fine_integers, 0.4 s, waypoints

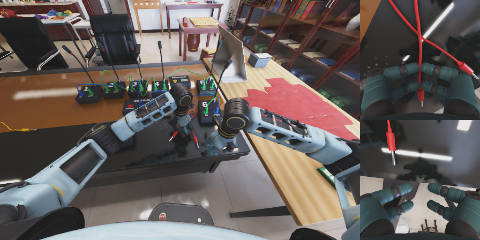R 364 -133 47, 0 0 -100, 33 -95 0, 24, tips 19 -20 109, 19 20 109, -19 20 109, -19 -20 109. L 480 25 12, 1 0 -100, -60 -80 -1, 0, tips 19 8 109, 19 -9 109, -19 -8 109, -19 8 109. Base. Head 4 50. Camera 130 4 511, 64 5 -77, 7 -100 0
36381,-13339,4715,-30958,-5205,26,2404,1859,-2012,10891,1857,2013,10891,-1857,2043,10891,-1857,-1995,10921,47973,2519,1220,-29769,9907,-75,8,1858,766,10887,1857,-862,10893,-1857,-778,10880,-1857,795,10874,0,0,0,701,8734

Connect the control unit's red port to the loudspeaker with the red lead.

44312,-6273,7676,-31174,-4244,10,2466,1858,-2011,10888,1857,2019,10882,-1857,2045,10881,-1857,-2019,10933,46816,9488,3895,-28193,13831,-47,0,1858,-16,10423,1857,223,10128,-1857,202,10123,-1857,-184,10112,-1,-1,0,730,8732
